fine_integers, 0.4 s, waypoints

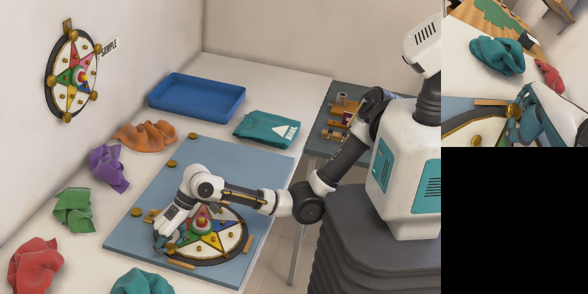R 562 -151 844, 0 0 -100, 84 55 0, 19, tips 17 23 107, 18 68 108, 7 45 62, -10 42 56, -22 41 51. Base. Camera 621 958 1938, -14 -82 -55, -99 13 5
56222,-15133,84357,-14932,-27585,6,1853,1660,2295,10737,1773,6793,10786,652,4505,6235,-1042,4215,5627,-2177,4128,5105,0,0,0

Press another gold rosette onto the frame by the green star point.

56233,-15172,83977,-14934,-27585,8,348,1752,3135,10417,1821,5906,10483,654,4507,6227,-1064,4240,5597,-2104,4040,5164,-6,-6,0
